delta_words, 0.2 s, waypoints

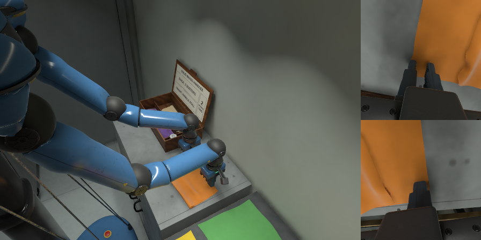R 135 850 572, 1 100 0, 85 -1 53, 0. L 43 850 721, 0 100 0, -85 0 -53, 17. Base. Camera 880, 0 65 76, 100 0 0

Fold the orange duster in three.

R right 1 down 3 tipaway 0 open 38 L right 2 down 3 away 1 tipaway 0 open 21 B500500500
